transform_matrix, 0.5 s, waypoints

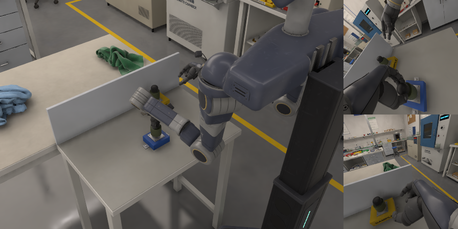R 604 -105 174, 42 58 -70, 81 -59 0, 29, tips 15 16 124, 15 77 125, 7 44 74, -10 40 66, -22 39 59. L 497 126 108, 1 1 -100, -56 83 0, 26, tips 15 -24 124, 23 -65 125, 6 -65 125, -10 -43 55, -22 -42 51. Base. Camera -432 804 1119, 59 -49 -64, -64 -77 0
right matrix: 0.409 0.809 0.422 0.604 0.563 -0.588 0.581 -0.105 0.719 0.000 -0.695 0.174; gripper: 0.029; thumb: 0.015 0.016 0.124; index: 0.015 0.077 0.125; middle: 0.007 0.044 0.074; ring: -0.010 0.040 0.066; little: -0.022 0.039 0.059
left matrix: -0.825 -0.565 0.009 0.497 -0.565 0.825 0.007 0.126 -0.011 0.001 -1.000 0.108; gripper: 0.026; thumb: 0.015 -0.024 0.124; index: 0.023 -0.065 0.125; middle: 0.006 -0.065 0.125; ring: -0.010 -0.043 0.055; little: -0.022 -0.042 0.051
base: 0.000 0.000 0.000

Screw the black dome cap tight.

right matrix: 0.409 0.809 0.422 0.605 0.563 -0.587 0.582 -0.104 0.718 -0.001 -0.696 0.174; little: -0.021 0.039 0.059
left matrix: -0.894 0.448 0.005 0.497 0.448 0.894 -0.001 0.126 -0.004 0.001 -1.000 0.108; gripper: 0.011; thumb: 0.015 -0.046 0.118; index: 0.022 -0.054 0.122; middle: 0.006 -0.055 0.121; ring: -0.010 -0.044 0.055; little: -0.021 -0.042 0.051
